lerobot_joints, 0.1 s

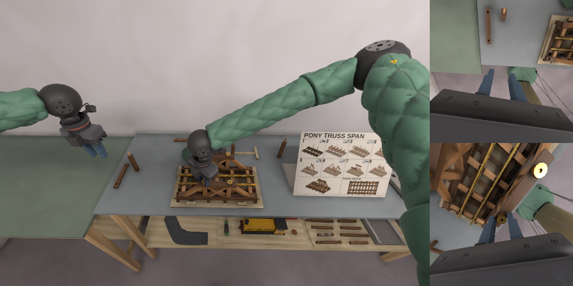R joints 99 20 -117 124 83 -66 -34, 528 59 1029, 0 0 -100, -67 -74 0, 26. L joints 120 82 -123 132 90 -84 -140, 541 426 1162, 0 0 -100, -15 -99 0, 32. Torso joints 836. Base. Head 1 43. Camera 146 8 1600, 73 2 -69, 3 -100 0
{"right_j1.pos": 99.0, "right_j2.pos": 19.8, "right_j3.pos": -116.7, "right_j4.pos": 123.9, "right_j5.pos": 83.0, "right_j6.pos": -65.7, "right_j7.pos": -34.1, "right_grip.pos": 23, "left_j1.pos": 120.1, "left_j2.pos": 81.5, "left_j3.pos": -123.4, "left_j4.pos": 131.9, "left_j5.pos": 90.4, "left_j6.pos": -84.2, "left_j7.pos": -139.7, "left_grip.pos": 29, "t1.pos": 836.5, "forward.pos": 0.0, "left.pos": 0.0, "turn_left.pos": 0.0, "pan.pos": 1.4, "tilt.pos": 43.0}

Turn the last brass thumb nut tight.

{"right_j1.pos": 100.0, "right_j2.pos": 19.5, "right_j3.pos": -117.4, "right_j4.pos": 123.9, "right_j5.pos": 83.7, "right_j6.pos": -64.8, "right_j7.pos": -62.1, "right_grip.pos": 23, "left_j1.pos": 120.7, "left_j2.pos": 81.5, "left_j3.pos": -123.8, "left_j4.pos": 131.9, "left_j5.pos": 90.6, "left_j6.pos": -84.3, "left_j7.pos": -139.7, "left_grip.pos": 29, "t1.pos": 833.4, "forward.pos": 0.0, "left.pos": 0.1, "turn_left.pos": 0.0, "pan.pos": 1.3, "tilt.pos": 42.9}
